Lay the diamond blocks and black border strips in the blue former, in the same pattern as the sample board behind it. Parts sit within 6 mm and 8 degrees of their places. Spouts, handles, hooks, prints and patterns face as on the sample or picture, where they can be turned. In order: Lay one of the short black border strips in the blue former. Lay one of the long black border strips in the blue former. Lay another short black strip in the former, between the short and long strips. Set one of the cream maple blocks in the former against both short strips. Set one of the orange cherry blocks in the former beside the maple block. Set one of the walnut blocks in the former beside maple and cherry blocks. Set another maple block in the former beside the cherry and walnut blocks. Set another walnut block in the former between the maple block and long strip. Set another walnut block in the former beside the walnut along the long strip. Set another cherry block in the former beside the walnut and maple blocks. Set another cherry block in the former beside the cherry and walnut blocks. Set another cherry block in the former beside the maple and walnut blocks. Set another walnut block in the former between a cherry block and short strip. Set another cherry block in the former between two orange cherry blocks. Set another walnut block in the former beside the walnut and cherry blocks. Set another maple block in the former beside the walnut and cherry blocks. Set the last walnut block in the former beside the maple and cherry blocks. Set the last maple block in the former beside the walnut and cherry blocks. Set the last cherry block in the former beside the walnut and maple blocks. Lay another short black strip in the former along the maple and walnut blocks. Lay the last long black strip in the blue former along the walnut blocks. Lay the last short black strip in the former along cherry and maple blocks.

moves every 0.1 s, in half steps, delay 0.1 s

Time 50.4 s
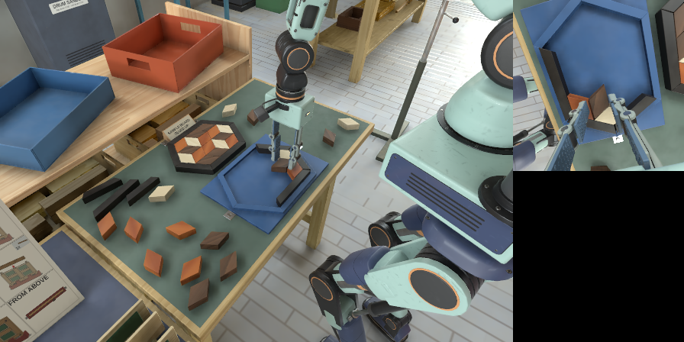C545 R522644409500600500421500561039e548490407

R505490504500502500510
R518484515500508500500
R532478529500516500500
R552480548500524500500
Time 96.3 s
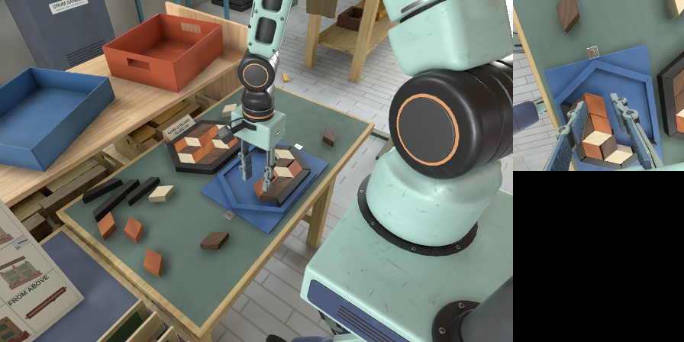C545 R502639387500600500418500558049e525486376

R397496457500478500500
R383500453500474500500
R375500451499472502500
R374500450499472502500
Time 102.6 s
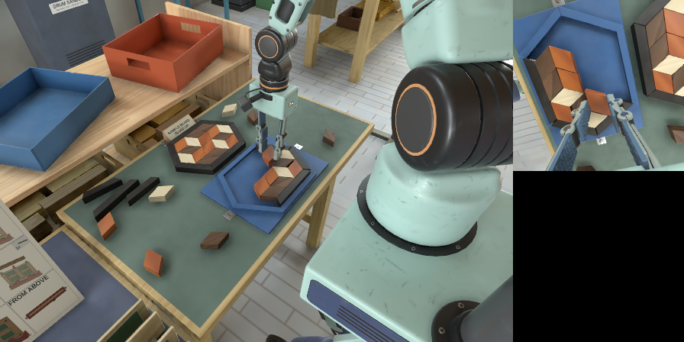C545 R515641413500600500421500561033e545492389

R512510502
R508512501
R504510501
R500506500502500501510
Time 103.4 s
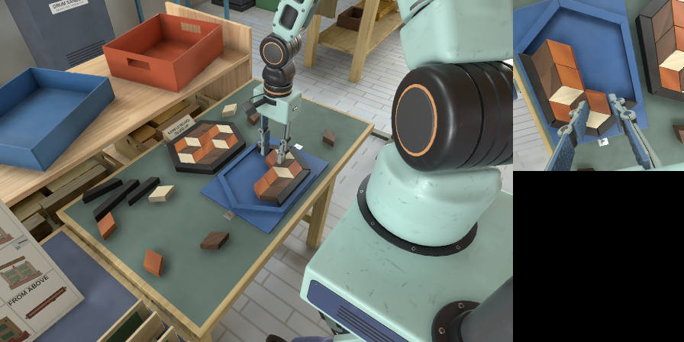C545 R517644414500600500421500561039e544494390

hold
R498492506
R497482514500498500510
R491476535500496500500
R485478563500494500500
R477488594500492500500
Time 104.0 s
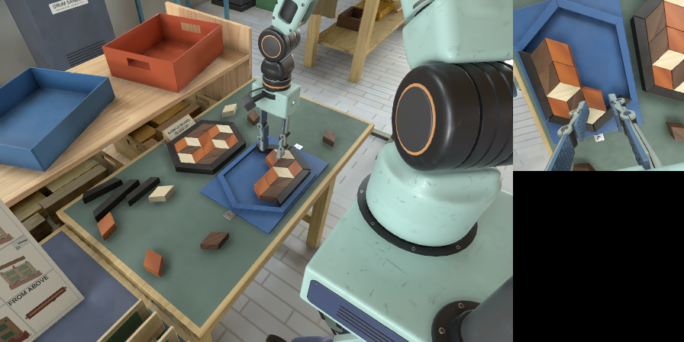C545 R515640419500600500420500560039e548494391

R473496616500490500500
R468500629500488500500
R467500633502486501500
R472502618502488501500
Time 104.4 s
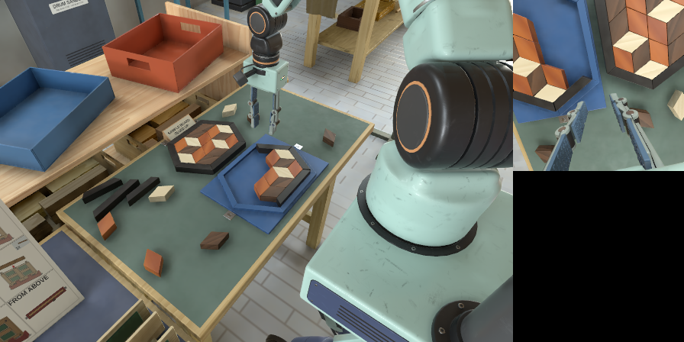C545 R509639444500600499415501553049e550508400

R478502597502490501500
R483500568
R489500541504496501500
R495500519
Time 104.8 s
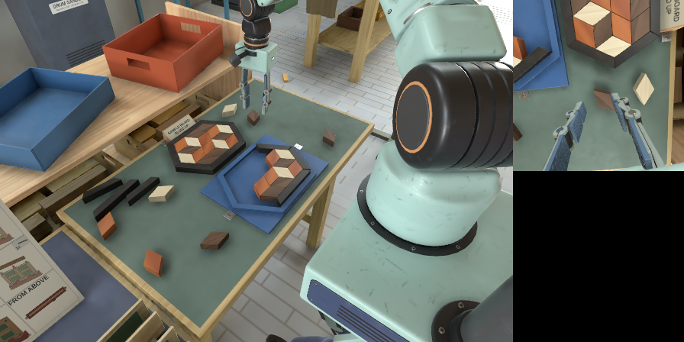C545 R505639462500600499412501547049e548520404

hold
hold
hold
R499510497
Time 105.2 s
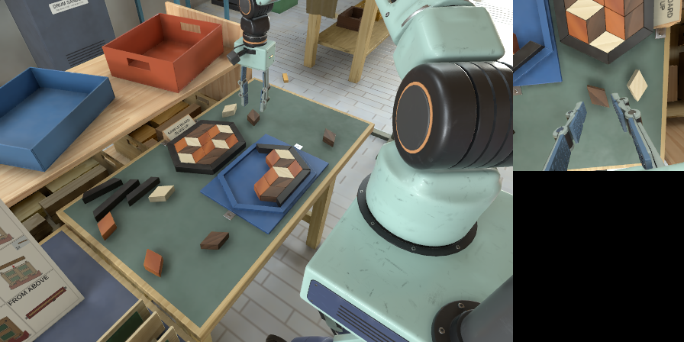C545 R504639464500600500412500547049e547520404

R499520497500498500500
R499530497
R498532499
R499526497
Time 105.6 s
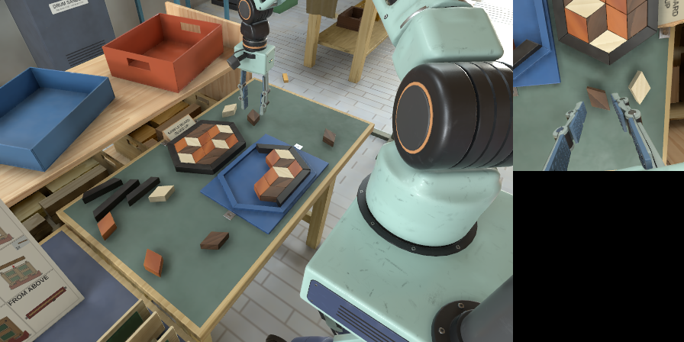C545 R504644463500600500411500546049e547524406

R498516499
R500508500
hold
hold
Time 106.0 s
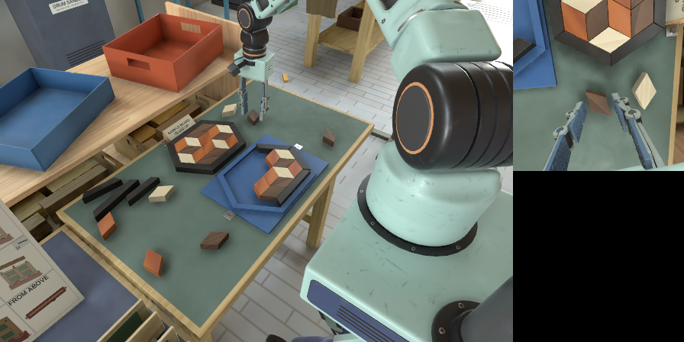C545 R504647463500600500411500546049e546525406

R500500500500500500481
hold
hold
hold
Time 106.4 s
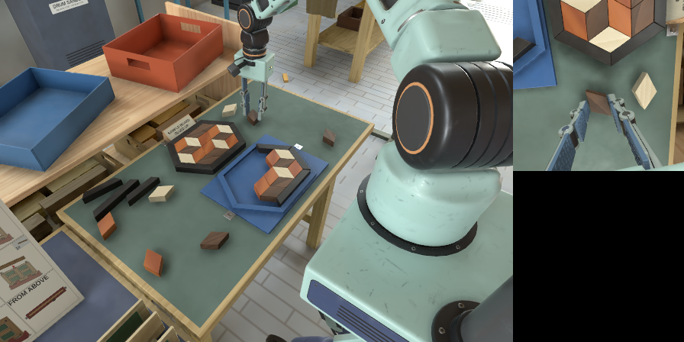C545 R504647463500600500411500546033e546525406

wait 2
R500490500500500500496
R501478498
R501460492500506500500
R501452481500514500500
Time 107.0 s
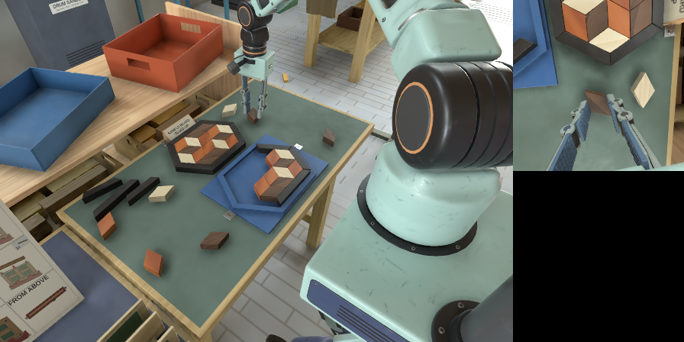C545 R504644463500600500411500546033e547521405

R502458460500530500500
R507474436498548499500
R507486413496568499500
R509496397496580499500
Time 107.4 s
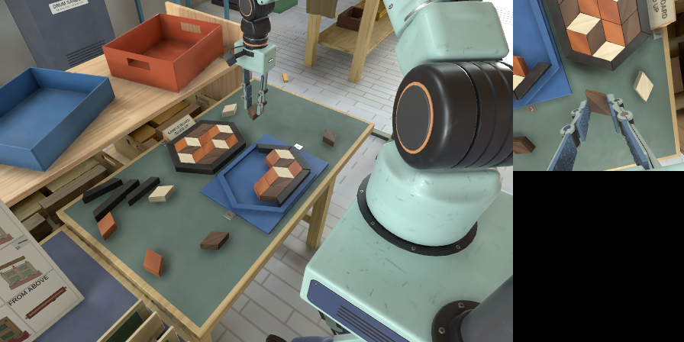C545 R505636453500600501428499569033e546507399

R512502385496588499500
R512504385498588499500
R510508399498578499500
R509512420496564499500
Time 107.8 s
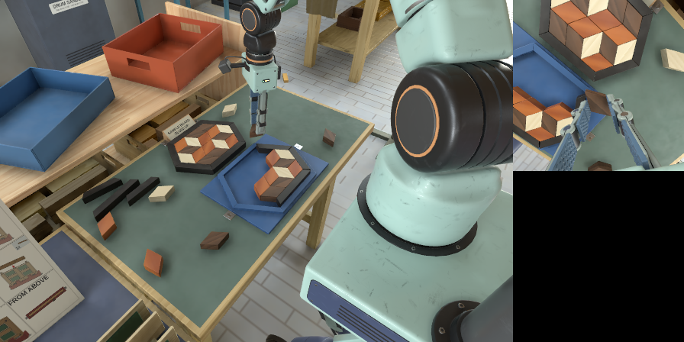C545 R507636429499600501483499599033e538493388

R507510443496546499500
R505506465498526499500
R502504484498512499500
hold
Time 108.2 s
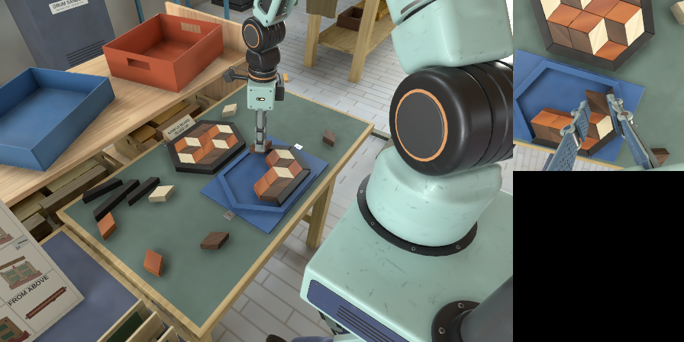C545 R508638418500600500513500599033e534491385

hold
hold
R497504501
R496508500
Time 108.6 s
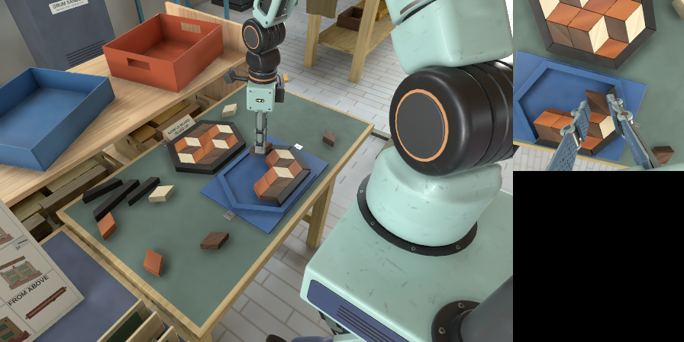C545 R508638418500600500513500599033e534491385

R496512500
R500514500
R506512500
R511508504
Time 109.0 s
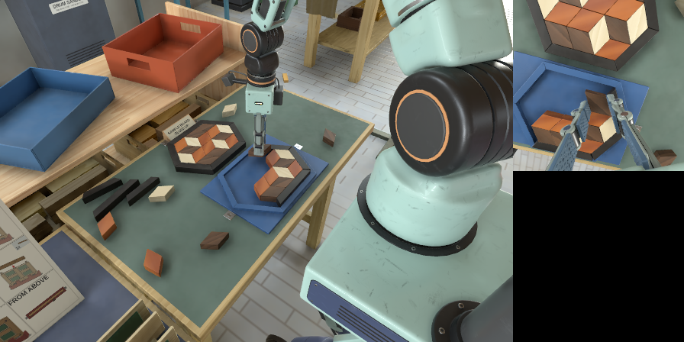C545 R508641418500600500513500599033e533493387

R509510504
R506514502
R502510501500502500500
R498504499500502500510
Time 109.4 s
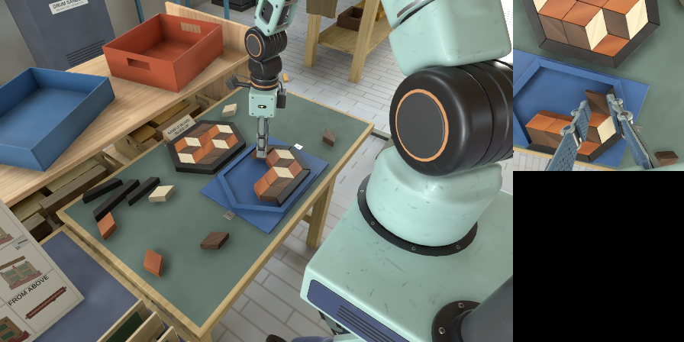C545 R510643419500600500513500599033e533495388

R498502499500500500506
hold
hold
hold
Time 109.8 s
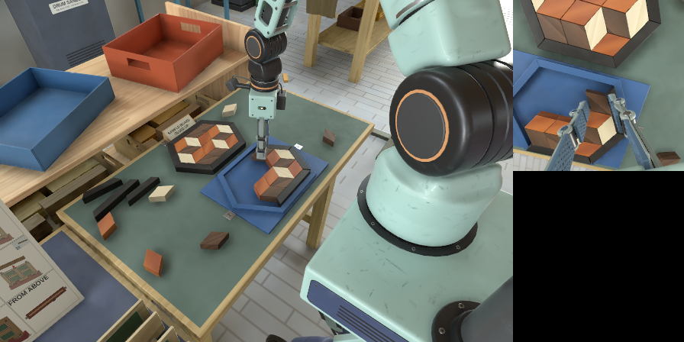C545 R510644419500600500514500599039e533495388

hold
R497492497
R493482491500502500511
R480476473500504500500
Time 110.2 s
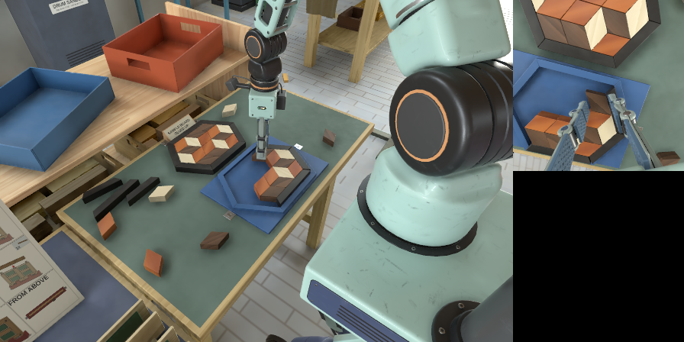C545 R509642418500600500514500599039e533493387

R466478453500506500500
R451488432500508500500
R438496415500510500500
R431500405498512499500
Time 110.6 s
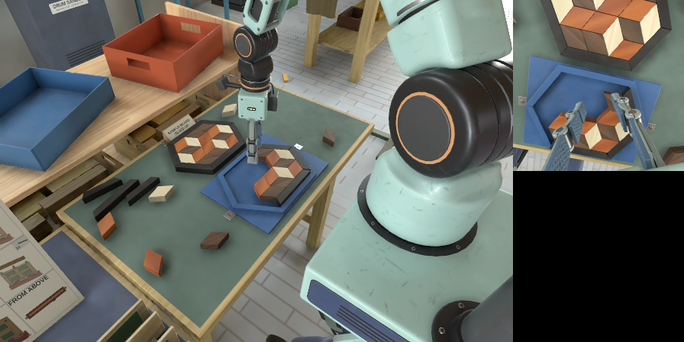C545 R501639407500600500519500598050e523489378

R430500403498514499500
R430500403500514500500
R427500400500512500500
R428500402500512500500
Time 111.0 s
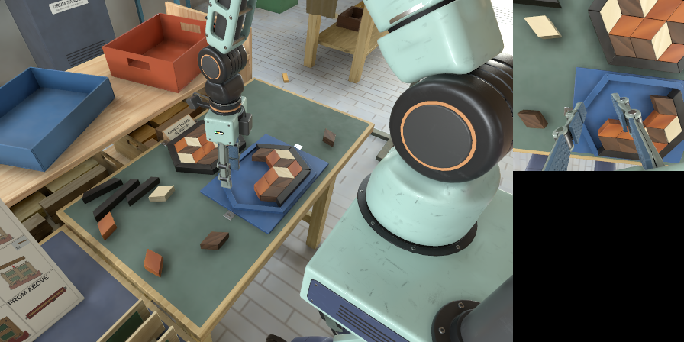C545 R485639386500600501529499596050e508487365

R426500401498512499500
R428500402498514499500
R428500402498514499500
R428500402499512502500
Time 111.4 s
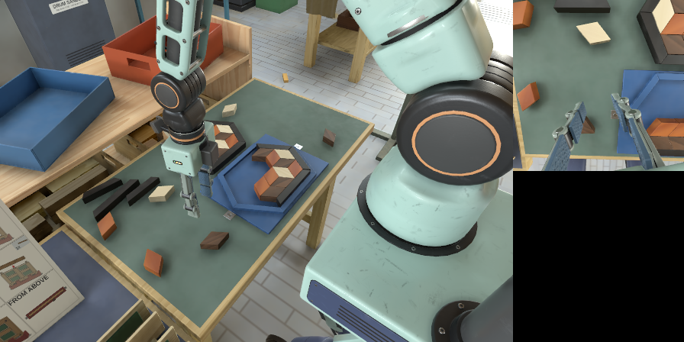C545 R469639364501600500538500592050e496487348

R431500405499512502500
R441500420500510500500
R450502430498508499500
R465502452500506500500
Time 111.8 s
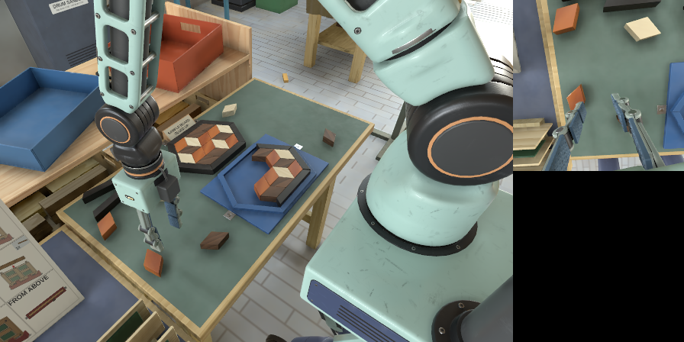C545 R455639345501600501545499589050e489489334

R478500473499504502500
R490498488
R497500497
hold
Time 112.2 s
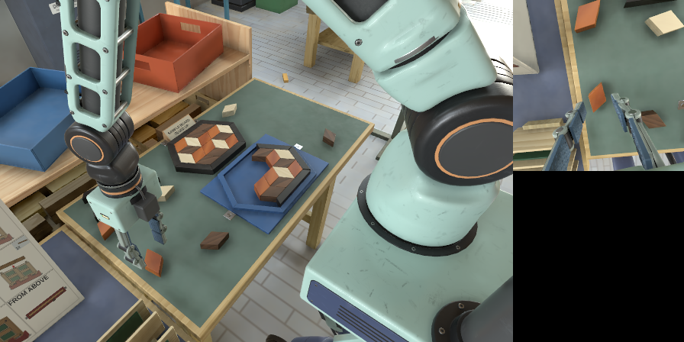C545 R450639340500600500548500588050e488490331

hold
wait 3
R501500503
hold
hold
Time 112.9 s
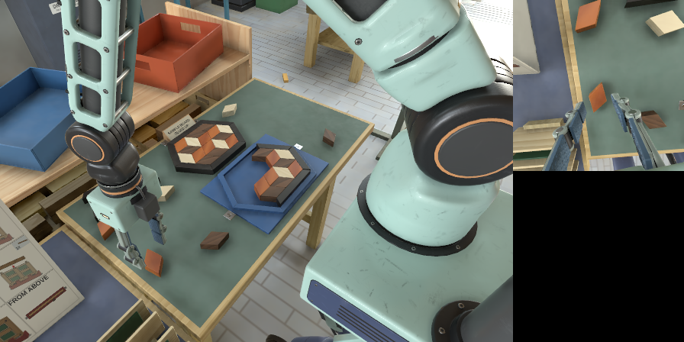C545 R451639340500600500548500588050e488490332

hold
R499508497
R497520497
R499528497
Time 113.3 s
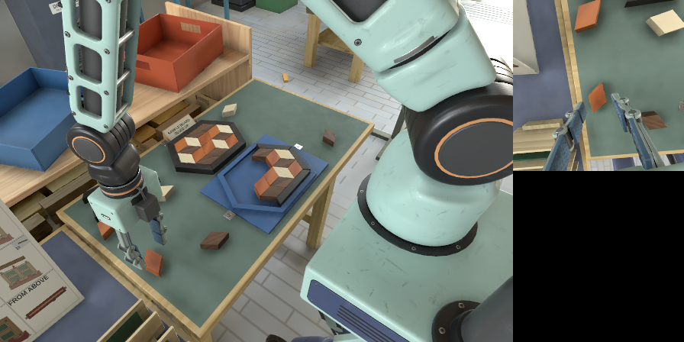C545 R450641340500600500548500588050e487492332

R499530497
R501524498
R500516500
hold
